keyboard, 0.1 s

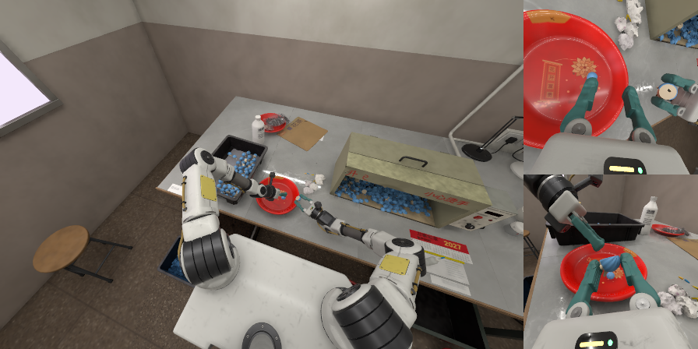R 194 798 438, -70 3 71, 66 -36 66, 27. L 102 808 488, 64 68 36, 69 -31 -65, 36. Camera 1676, 0 80 60, 100 0 0

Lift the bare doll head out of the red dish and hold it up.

R> d7 r1 s4 i1 q1 x27 L> d2 f5 w2 k2 q2 j2
